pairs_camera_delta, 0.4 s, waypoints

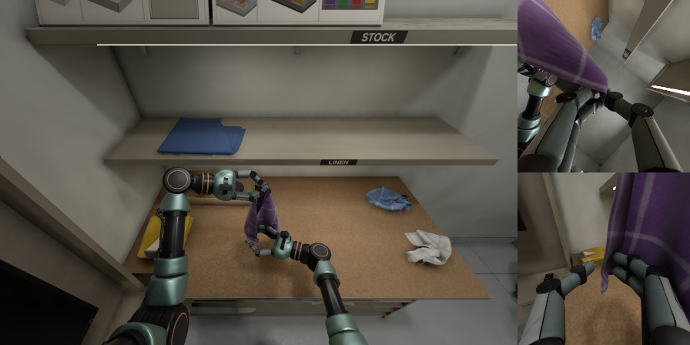R -25 230 703, -94 -21 28, 35 -63 69, 26, tips 0 -22 145, 12 21 147, -12 21 147. L 12 42 582, 94 7 33, 12 -98 -13, 0, tips 0 3 145, 12 -3 148, -12 1 145. Base. Head 0 42. Camera 1619, 0 -74 -67

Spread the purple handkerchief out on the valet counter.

R: position x=+0 y=+3 z=+1 rotation rx=+0.0 ry=+0.1 rz=+0.0 grip=+1 thumb thumb_x=+0 thumb_y=+0 thumb_z=+0 index index_x=+0 index_y=+0 index_z=+0 middle middle_x=+0 middle_y=+0 middle_z=+0 | L: position x=+0 y=+0 z=+0 rotation rx=-0.1 ry=+0.0 rz=+0.0 thumb thumb_x=+0 thumb_y=-25 thumb_z=-16 index index_x=+0 index_y=+23 index_z=-13 middle middle_x=+0 middle_y=+17 middle_z=-10 | base forward=+0 left=+0 turn_left=+0.0
